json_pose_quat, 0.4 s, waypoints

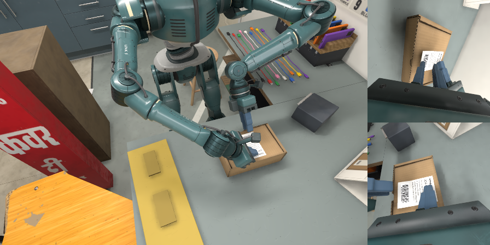R 573 35 88, 5 71 -70, 100 -8 0, 0. L 487 57 118, 62 2 -79, 78 -6 62, 20. Base. Camera 801 -260 724, -57 15 -81, 34 94 -7
{"right": {"position": [0.573, 0.035, 0.088], "rotation": [0.264, -0.676, -0.627, -0.285], "gripper": 0.000}, "left": {"position": [0.487, 0.057, 0.118], "rotation": [0.218, 0.685, 0.651, 0.245], "gripper": 0.020}, "base": [0.000, 0.000, 0.000]}

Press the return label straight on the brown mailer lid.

{"right": {"position": [0.559, 0.036, 0.098], "rotation": [0.261, -0.678, -0.627, -0.282], "gripper": 0.013}, "left": {"position": [0.475, 0.148, 0.135], "rotation": [0.218, 0.684, 0.651, 0.246], "gripper": 0.030}}
